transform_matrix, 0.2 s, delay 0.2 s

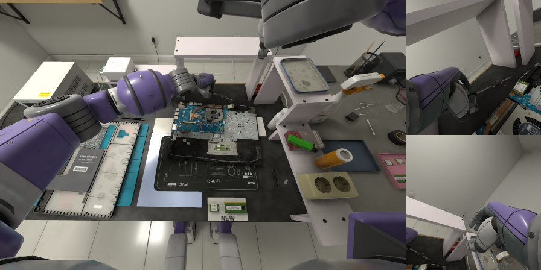R 466 -135 338, 38 -18 -91, 82 -38 42, 31, tips 14 24 124, 24 70 125, 6 70 125, -10 40 66. L 611 -35 38, 13 -23 -96, -89 40 -22, 0, tips 18 -41 105, 19 -59 108, 6 -45 63, -10 -43 56. Base. Head 0 63. Camera 165 0 501, 45 0 -89, 0 -100 0
right matrix: 0.417 0.824 0.385 0.466 0.909 -0.378 -0.175 -0.135 0.001 0.423 -0.906 0.338; gripper: 0.031; thumb: 0.014 0.024 0.124; index: 0.024 0.070 0.125; middle: 0.006 0.070 0.125; ring: -0.010 0.040 0.066
left matrix: -0.440 -0.889 0.128 0.611 -0.884 0.404 -0.234 -0.035 0.156 -0.216 -0.964 0.038; gripper: 0.000; thumb: 0.018 -0.041 0.105; index: 0.019 -0.059 0.108; middle: 0.006 -0.045 0.063; ring: -0.010 -0.043 0.056
base: 0.000 0.000 0.000
head: -0.001 1.099

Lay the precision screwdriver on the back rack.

right matrix: 0.416 0.824 0.385 0.465 0.909 -0.378 -0.175 -0.135 0.001 0.423 -0.906 0.338; index: 0.024 0.071 0.125; ring: -0.010 0.040 0.065
left matrix: -0.437 -0.897 0.067 0.632 -0.874 0.405 -0.268 -0.040 0.214 -0.176 -0.961 0.005; thumb: 0.021 -0.064 0.087; index: 0.025 -0.033 0.086; middle: 0.006 -0.045 0.062
head: -0.002 1.097
